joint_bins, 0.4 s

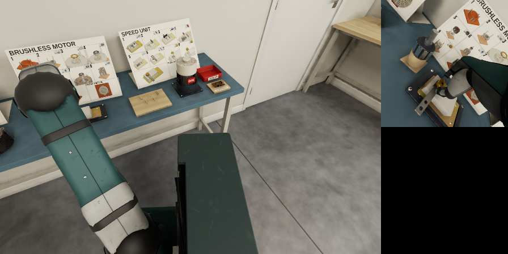R joints 55 39 81 22 0, 470 -549 65, 1 -1 -100, 58 -81 2, 12, tips 16 28 125, 15 66 126, 7 45 69. Torso joints 490. Base. Head -92 48. Camera -63 94 641, -2 -67 -74, -100 4 0

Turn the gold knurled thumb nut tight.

128 128 128 128 128 24 115 132 128 141 124 128 128 128 128 128 128 128 128 128 128
